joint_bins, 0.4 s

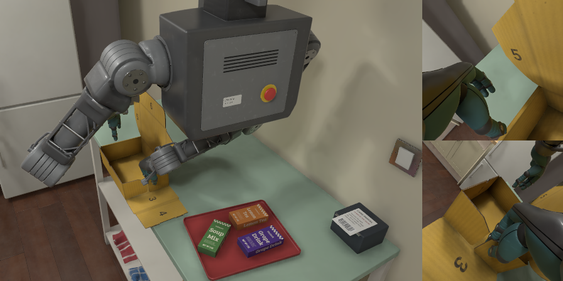R joints 26 -2 -104 94 -19 -102 85, 230 138 46, 18 -19 -97, 97 21 14, 0, tips 10 40 123, 21 52 126, 5 52 124, -13 50 123. L joints 11 41 -35 108 30 -49 20, 509 173 108, 8 -11 -99, -92 38 -11, 60, tips 15 -9 125, 21 -84 125, 4 -84 125, -12 -85 121. Torso joints 615. Base. Camera -738 481 865, 73 -43 -53, -48 -87 5

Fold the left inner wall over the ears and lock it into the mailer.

128 128 128 128 128 128 128 0 128 128 128 128 128 128 128 128 128 128 128 128 127 126 127 122 126 133 126 160 128 128 128 128 128 128 128 128 128 128 128 128 128 128 128 128
